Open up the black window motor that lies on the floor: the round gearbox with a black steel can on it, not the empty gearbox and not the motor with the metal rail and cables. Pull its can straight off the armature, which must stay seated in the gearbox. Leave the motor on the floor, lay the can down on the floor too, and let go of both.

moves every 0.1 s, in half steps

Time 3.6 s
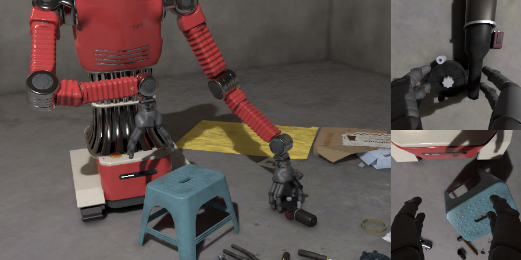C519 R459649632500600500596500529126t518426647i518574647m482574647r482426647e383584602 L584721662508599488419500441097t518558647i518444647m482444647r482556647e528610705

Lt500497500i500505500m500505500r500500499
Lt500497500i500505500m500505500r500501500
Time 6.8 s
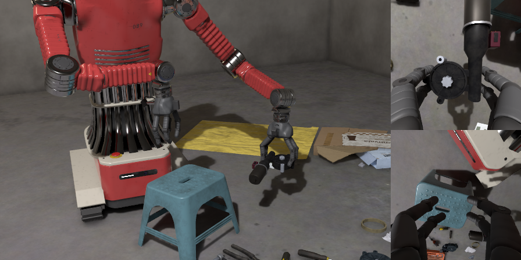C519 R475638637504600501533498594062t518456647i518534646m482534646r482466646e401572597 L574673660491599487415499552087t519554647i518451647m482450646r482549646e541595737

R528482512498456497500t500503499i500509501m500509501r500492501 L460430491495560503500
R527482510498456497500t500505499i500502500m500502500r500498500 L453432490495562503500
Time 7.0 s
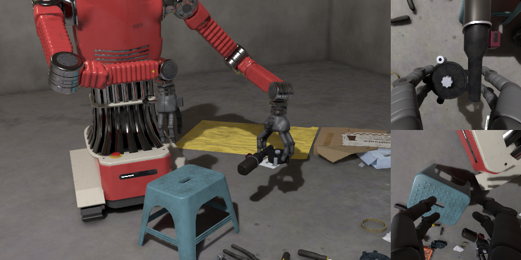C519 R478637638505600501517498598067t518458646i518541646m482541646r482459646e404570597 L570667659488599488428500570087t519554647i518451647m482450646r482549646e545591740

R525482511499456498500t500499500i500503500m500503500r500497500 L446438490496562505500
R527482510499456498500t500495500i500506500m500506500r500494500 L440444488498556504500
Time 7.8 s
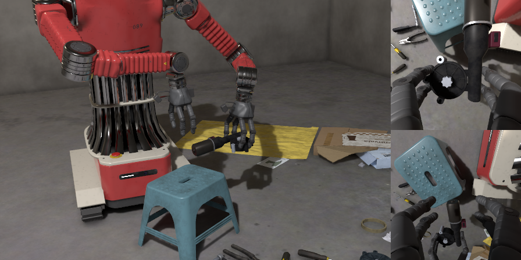C519 R488632642506600504460499592075t518455646i518546646m482546646r482454646e415561598 L535651653484598491455501590088t519554647i518451647m482450646r482549646e546590740

R518500508499482498500 L430480487
R516508507 L446484490
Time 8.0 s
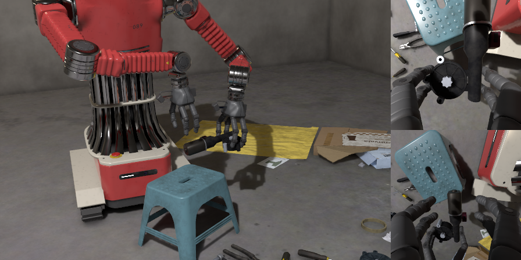C519 R490633643506600504456500590075t518455646i518546646m482546646r482454646e417561599 L528649651484598491455501589088t519554647i518451647m482450646r482549646e545592738

R510508506500498500500 L468488493
hold
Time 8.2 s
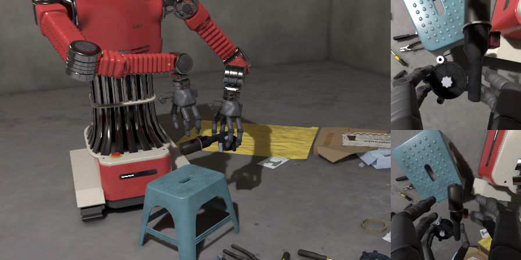C519 R491633643506600504455500589075t518455646i518546646m482546646r482454646e418562600 L525649650484598491455501589087t519554647i518451647m482450646r482549646e544593737

hold
L499494503
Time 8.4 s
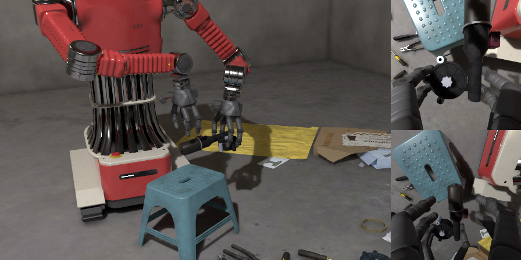C519 R491633643506600504455500589075t518455646i518546646m482546646r482454646e418562600 L525649651484598491455500589087t519554647i518451647m482450646r482549646e544593737

L499494503499500505500
hold
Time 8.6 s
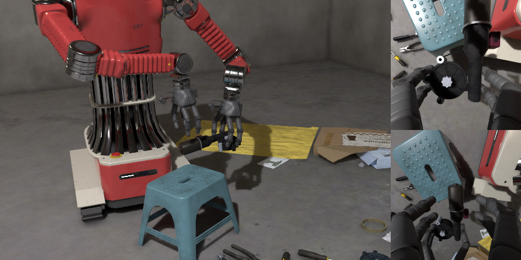C519 R491633643506600504455500589075t518455646i518546646m482546646r482454646e418562600 L525649651483598491455500589087t519554647i518451647m482450646r482549646e543593738

R500496500 L500494500
R500494500
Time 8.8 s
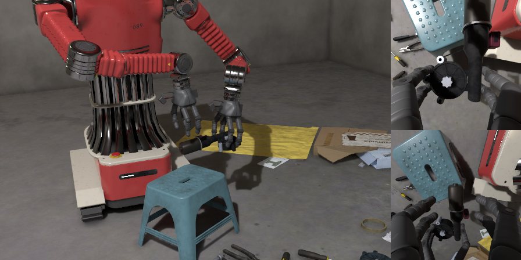C519 R491633643506600504455500589075t518455646i518546646m482546646r482454646e418562600 L525649651483598491455500589087t519554647i518451647m482450646r482549646e543593738

hold
hold
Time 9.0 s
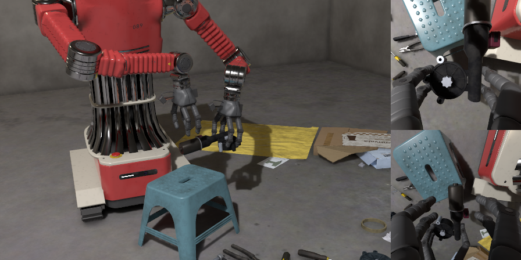C519 R491633643506600504455500589075t518455646i518546646m482546646r482454646e418561600 L525649651483598491455500589087t519554647i518451647m482450646r482549646e544593738

hold
R499524498507500496500t500504500i500496500m500496500r500504500
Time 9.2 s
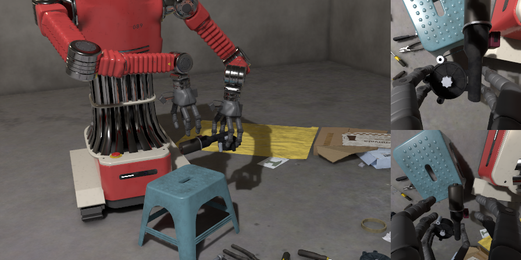C519 R491633643506600504455500589075t518455646i518546646m482546646r482454646e418561600 L525649651483598491455500589087t519554647i518451647m482450646r482549646e543593738

R501550497511498491500t500506500i500494500m500494500r500506500
R502562499514498492500
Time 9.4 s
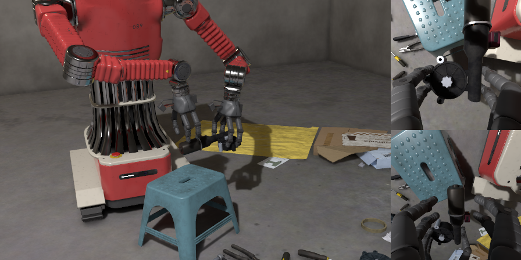C519 R491640643510599509454497589067t518459646i518542646m482542646r482458646e415565600 L525649651483598491455500589087t519554647i518451647m482450646r482549646e543593738

R505556504510498494500t500505500i500495500m500495500r500505500
R504546502t500505500i500495500m500495500r500505500
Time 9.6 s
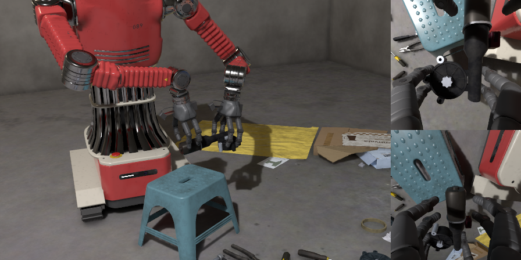C519 R492644643511599512454494589063t518461646i518540646m482540646r482460646e413569601 L525649651483598491455500589087t519554647i518451647m482450646r482549646e543593738

R503534505501500497500t500505500i500495500m500495500r500505500
R502516503t500504500i500495500m500495500r500505500
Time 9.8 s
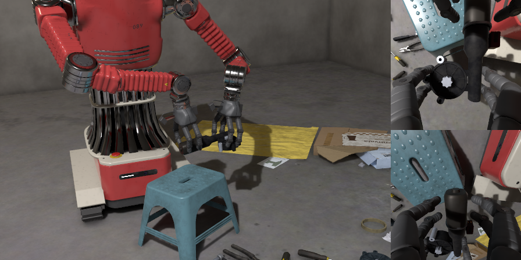C519 R492649644512599513454494589056t518465646i518537646m482537646r482464646e413571602 L525649651483598491455500589087t519554647i518451647m482450646r482549646e543593738

R501504502t500504500i500495500m500495500r500505500
Rt500504500i500495500m500495500r500505500
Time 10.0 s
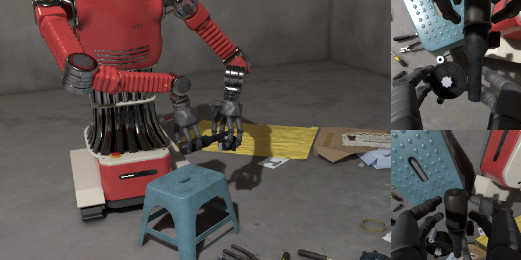C519 R492650643512599513454494589052t518467646i518534646m482534646r482466646e413572603 L525649651483598491455500589087t519554647i518451647m482450646r482549646e543593738

Rt500504500i500495500m500495500r500505500
Rt500504500i500495500m500495500r500505500
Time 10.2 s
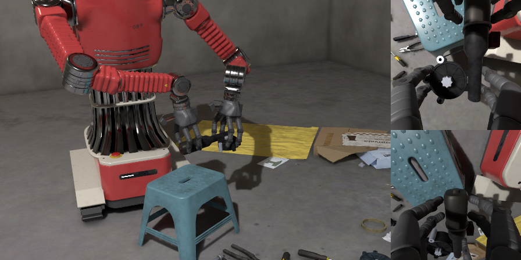C519 R492650644512599512454494589045t518470646i518531646m482531646r482470646e413572603 L525649651483598491455500589087t519554647i518451647m482450646r482549646e543593738

Rt500504500i500495500m500495500r500504500
Rt500504500i500495500m500495500r500505500
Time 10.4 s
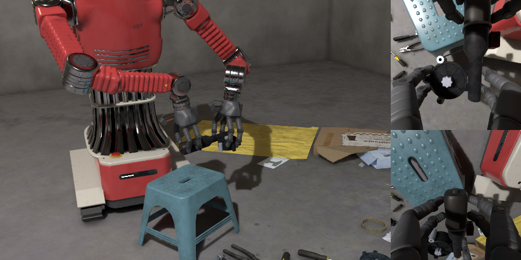C519 R492650644512599512454494589042t518471646i518529647m482529647r482471646e413572603 L525649651483598491455500589087t519554647i518451647m482450646r482549646e543593738

Rt500504499i500494499m500494499r500506499
Rt500515496i500477493m500477493r500523493
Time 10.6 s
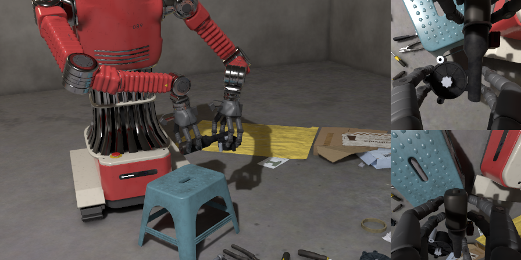C519 R492650644512599512454494589040t518472646i518529647m482529647r482472646e413572603 L525649651483598491455500589087t519554647i518451647m482450646r482549646e543593738

Rt500526490i500463484m500463484r500536484
Rt500529488i500459480m500459480r500540480
Ri500460481m500460481
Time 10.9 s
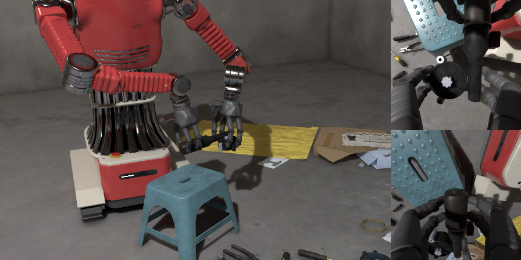C519 R492650644512599512454494589038t518474646i518527646m482527646r482474646e413572603 L525649651483598491455500589087t519554647i518451647m482450646r482549647e543593738

Rr500539481
hold
hold
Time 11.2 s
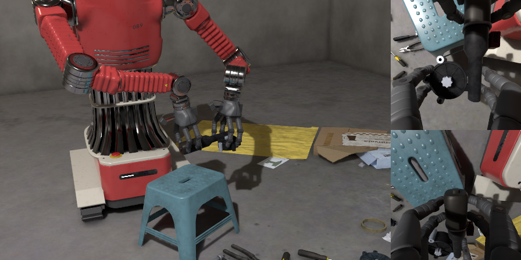C519 R492650644512599512454494589037t518474646i518527646m482527646r482474646e413572603 L525649651483598491455500589087t519554647i518451647m482450646r482549647e543593738

R495496499
R490496494
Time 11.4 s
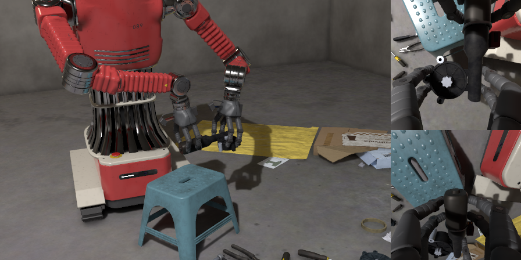C519 R492649643512598513454494589037t518474646i518527646m482527646r482474646e413572603 L525649651482598491455500589087t519554647i518451647m482450646r482549647e543593738

R482498489
R475498484
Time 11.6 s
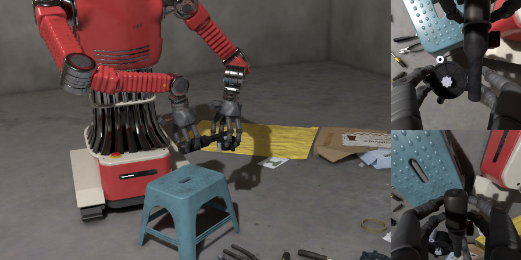C519 R491649643512598513454494588037t518474646i518527646m482527646r482474646e412572602 L524649650482598491455500589087t519554647i518451647m482450646r482549647e543594738

R465500479
R461500476
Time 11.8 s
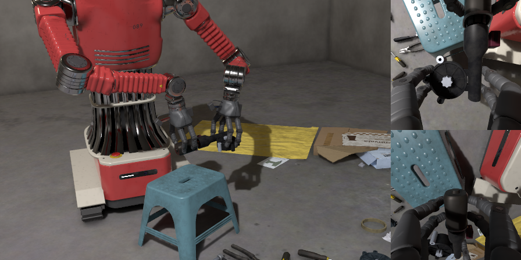C519 R489649641512598513454494588037t518474646i518527646m482527646r482474646e409572600 L524649650482598491455500589087t519554647i518451647m482450646r482549647e543594737

R457504476
R453504474
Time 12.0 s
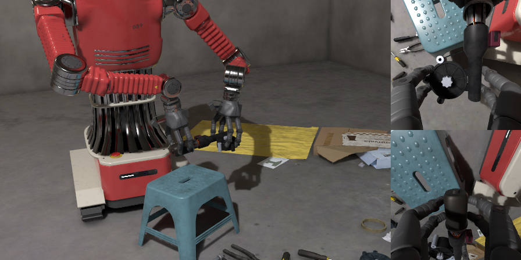C519 R485650640513598513454494588037t518474646i518527646m482527646r482474646e405571599 L524649650482598490455500589087t519554647i518451647m482450646r482549647e543594738

R449504471e456490479
R450504473
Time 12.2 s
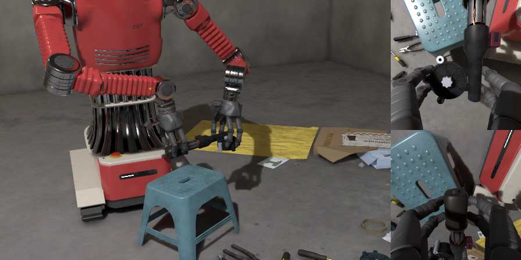C519 R480651637512598512454495589037t518474646i518527646m482527646r482474646e401571597 L525649650482598491454500589087t519554647i518451647m482450646r482549647e543594738

R453500478
R460500482
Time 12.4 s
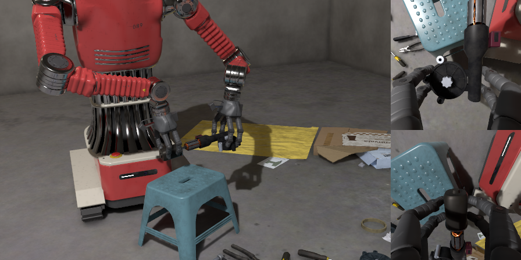C519 R474651634512599512454494589037t518474646i518527646m482527646r482474646e396570595 L525649651482598491455500589087t519554647i518451647m482450646r482549647e543593738

R467500482
R474498487
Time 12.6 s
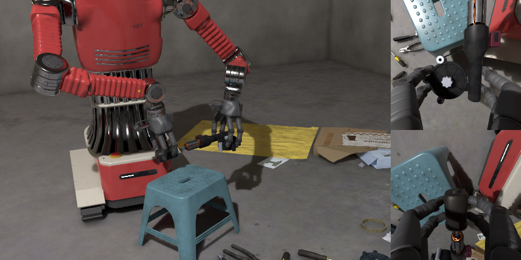C519 R471652632512599512454494589037t518474646i518527646m482527646r482474646e393570594 L525649651482598491455500589087t519554647i518451647m482450646r482549647e543593738

R478498490
R485498495 Li501545489m501547491r501458492
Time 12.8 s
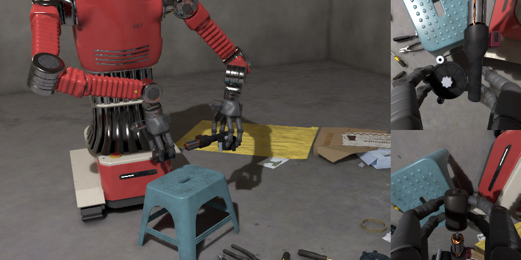C519 R469652631512599512454494589037t518474646i518527646m482527646r482474646e390569593 L525649651482598491455500589087t519554647i518451647m482450646r482549647e543593738

hold
hold
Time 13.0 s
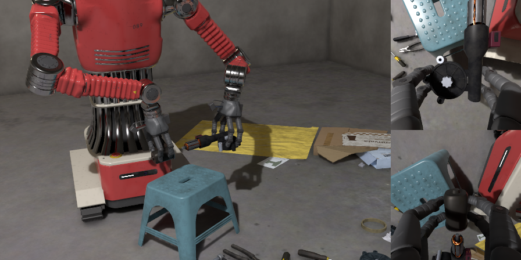C519 R469652631512599512454494589037t518474646i518527646m482527646r482474646e389569593 L525649651482598491455500589087t519554647i518451647m482450646r482549647e543593738

hold
R474500494 L521504509499510503500
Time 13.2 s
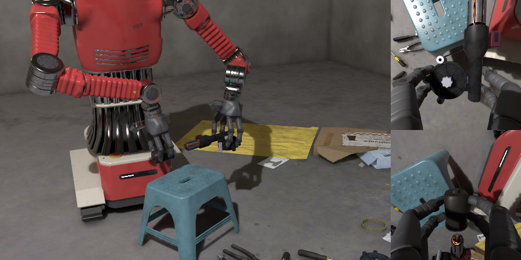C519 R468652631512599512454494589037t518474646i518527646m482527646r482474646e389569593 L525649651482598491456500590087t519554647i518451647m482450646r482549647e543593738

R445506488 L541516516499522503500
R417512483 L557532523498534504500
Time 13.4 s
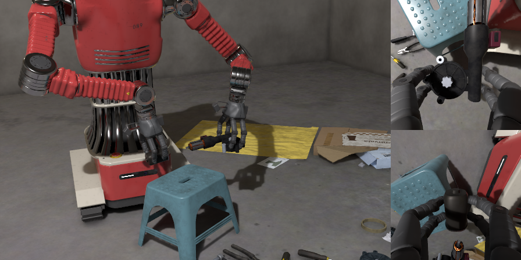C519 R461653629512599512454495589037t518474646i518527646m482527646r482474646e384569592 L530651653481598493465500594087t519554647i518451647m482450646r482549647e546591739

R403518479 L562546527498540504500
R395530477 L562564527498544504500
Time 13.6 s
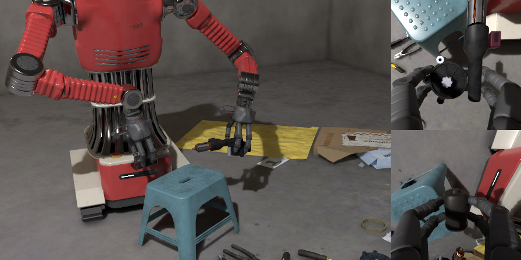C519 R451655627512599512454495589037t518474646i518527646m482527646r482474646e375569591 L537657656479598495479500598087t519554647i518451647m482450646r482549647e549587740

R395542477e408496504 L554574522498546504500
R401556480498502501500 L544584516497546502500
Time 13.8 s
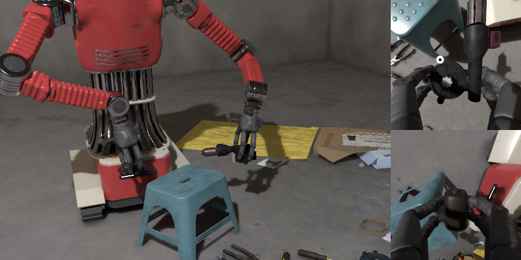C519 R440661624512599512454495589037t518474646i518527646m482527646r482474646e365568592 L542666658477597498496501600087t519554647i518451647m482450646r482549647e551586738

R414568482497504502500 L533588513495546503500
R428582486496504505500 L524590509496546505500
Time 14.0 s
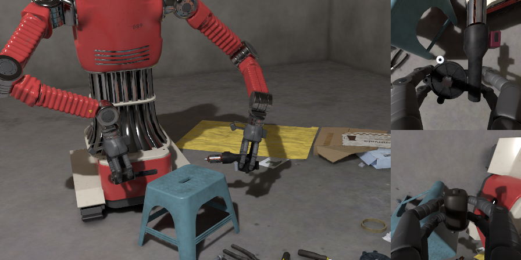C519 R432669623511599511456495589037t518474646i518527646m482527646r482474646e358570594 L545676659476597500512503599087t519554647i518451647m482450646r482549647e551587735

R440592488496504505500 L518592508498544504500
R456600491493504504500 L512594505499538503500
